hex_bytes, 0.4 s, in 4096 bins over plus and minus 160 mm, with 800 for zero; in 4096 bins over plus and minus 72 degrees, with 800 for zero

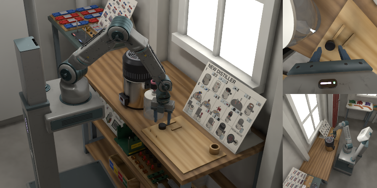R 110 1311 1768, 0 100 -1, 95 0 -31, 56. Base. Camera 1363, 0 55 84, 100 0 0

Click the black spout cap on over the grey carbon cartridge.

80180292B8008008007C8800800800
